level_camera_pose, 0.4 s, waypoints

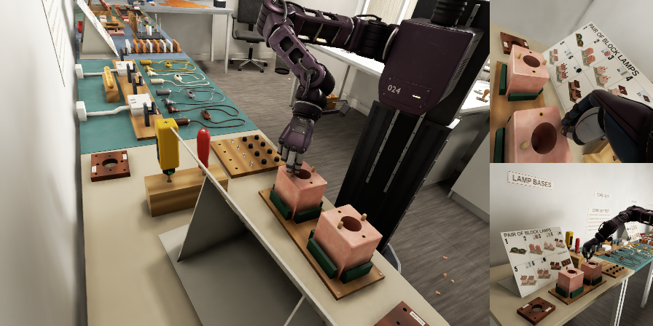R 156 383 543, 0 100 0, -41 0 -91, 0, tips 13 32 104, 20 42 105, 5 45 105, -9 34 52, -18 33 47. Base. Camera 519, 6 57 82, 99 -10 0
R539596386500600500459500409000t500500500i500500500m500500500r500500500l500500500 B500500500

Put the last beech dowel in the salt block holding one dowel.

R539598386t500503499i499498499m500499500l500500501
